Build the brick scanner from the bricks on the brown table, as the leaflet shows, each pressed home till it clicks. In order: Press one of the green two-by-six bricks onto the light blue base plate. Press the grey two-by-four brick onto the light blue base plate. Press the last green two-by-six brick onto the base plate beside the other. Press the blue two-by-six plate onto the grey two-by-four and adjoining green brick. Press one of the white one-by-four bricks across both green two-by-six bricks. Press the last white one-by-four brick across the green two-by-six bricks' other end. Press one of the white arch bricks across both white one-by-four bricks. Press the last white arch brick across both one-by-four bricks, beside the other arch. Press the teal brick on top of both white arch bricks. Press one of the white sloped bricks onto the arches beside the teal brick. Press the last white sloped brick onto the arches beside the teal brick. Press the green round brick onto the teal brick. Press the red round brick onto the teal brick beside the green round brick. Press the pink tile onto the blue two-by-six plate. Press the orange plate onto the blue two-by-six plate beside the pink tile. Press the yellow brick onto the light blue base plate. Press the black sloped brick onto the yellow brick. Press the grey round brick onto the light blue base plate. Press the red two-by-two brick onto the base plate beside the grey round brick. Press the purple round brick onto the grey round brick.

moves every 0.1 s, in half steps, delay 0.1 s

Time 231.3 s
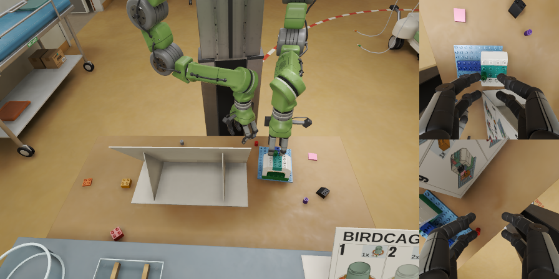C547 R523684429499600500430500572046t519469646i518530646m482531647r482469646e456617465 L549668395500600500482500402028t519522646i518478646m482478646r482521646e567612469

R556512523501430498500 L602514450
R550514521500444500500 L615518473
R538518517498466499500 L621518495
R526520513500484497500 L622516506
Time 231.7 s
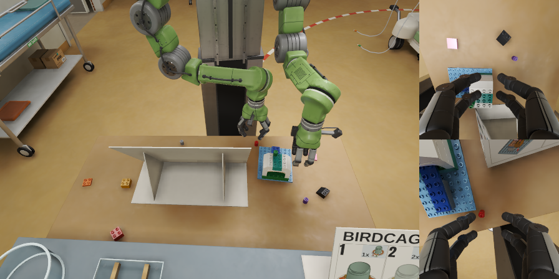C547 R535687433499600500404499528046t519469646i518531646m482531647r482469646e464618461 L569670384499600500482500402028t519522646i518478646m482478646r482521646e565612461

R512512507 L621516514
L617516515
R497500500 L615518516
L609516514
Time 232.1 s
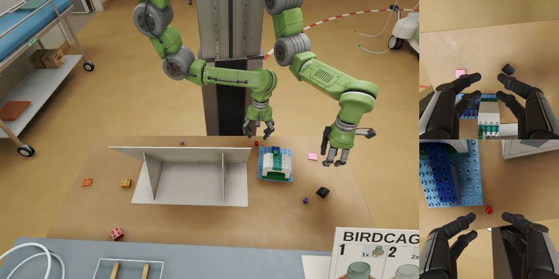C547 R539689435500600500402500521046t519469646i518531646m482531647r482469646e466619460 L595673386499600500482500402028t519522646i518478646m482478646r482521646e566612458

L594516513
R499500502 L577516512
L551518509
L526518505
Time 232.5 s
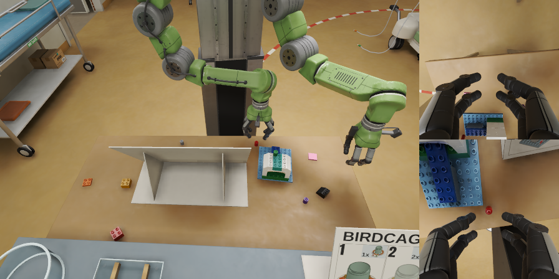C547 R539689435500600500402500521046t519469646i518531646m482531647r482469646e466619460 L615677389499600500482500402028t519522646i518478646m482478646r482521646e571612452

L509512505
hold
hold
hold
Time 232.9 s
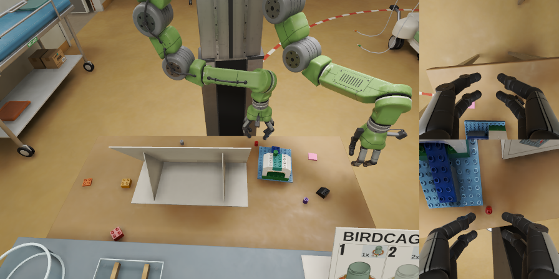C547 R539689435500600500402500521046t519469646i518531646m482531647r482469646e466619460 L619679389500600500482500402028t519522646i518478646m482478646r482521646e572613451

hold
hold
L497500500
hold
L497498500
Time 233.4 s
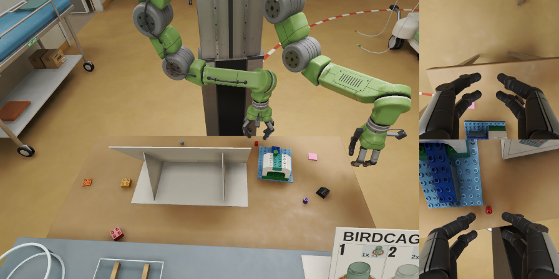C547 R539689435500600500402500521046t519469646i518531646m482531647r482469646e466619460 L619680389500600500482500402028t519522646i518478646m482478646r482521646e572613451

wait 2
R499520502t500502500i500498500m500497500r500503500
R500538500t500505500i500495500m500495500r500505500
R500540500m500495500
R499530502500500500500t500505500i500495500m500495500r500505500
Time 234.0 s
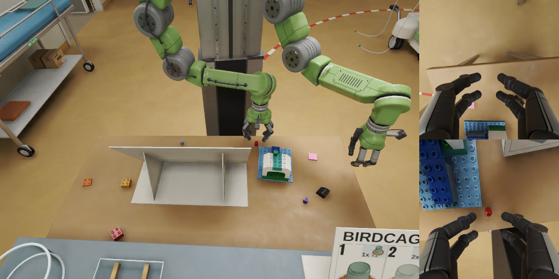C547 R539694435500600500402500521042t519471646i518529646m482528647r482472646e467619460 L618679389500600500482500402028t519522646i518478646m482478646r482521646e572613451

R499516502t500505500i500495500m500495500r500505500
Rt500505500i500495500m500495500r500505500
Rt500505500i500495500m500495500r500505500
Rt500505500i500495500m500495500r500505500
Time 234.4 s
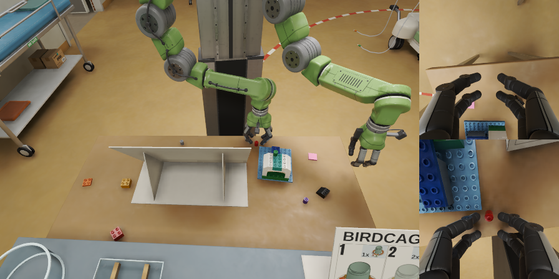C547 R539698435500600500402500521029t519478646i518523646m482522647r482478646e468620459 L619679389500600500482500402028t519522646i518478646m482478646r482521646e572613451

Rt500505500i500495500m500495500r500505500
Rt500505500i500495500m500495500r500505500
Rt500504500i500495500m500495500r500505500
Rt500505500i500495500m500495500r500505500
